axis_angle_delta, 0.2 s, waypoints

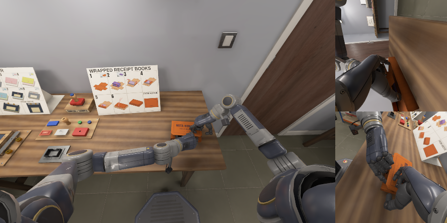R 431 -214 52, -27 -5 -96, 28 95 -13, 28, tips 16 17 106, 16 76 107, 6 44 74, -10 40 66, -21 39 60. L 420 -136 37, 76 -14 -63, 16 99 -2, 68, tips 12 10 122, 15 -102 124, 6 -44 74, -10 -40 66, -21 -39 60. Base. Head -4 50. Camera 108 -6 651, 64 -5 -77, -7 -100 0

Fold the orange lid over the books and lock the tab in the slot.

right position: 0.0 0.0 0.0; gripper: 2.8; thumb: 0.0 0.0 0.0; index: 0.0 -0.1 0.0; middle: 0.0 0.0 0.0; ring: 0.0 0.0 -0.1; little: 0.0 0.0 0.0
left position: -0.2 0.2 -1.0; rotation: 0.79 0.51 0.35 1.6; gripper: 5.3; thumb: 0.9 -0.1 0.0; index: 0.8 1.1 0.3; middle: 0.0 0.0 0.0; ring: 0.0 0.0 0.0; little: 0.0 0.0 0.0
base: 0.1 0.1 -0.1
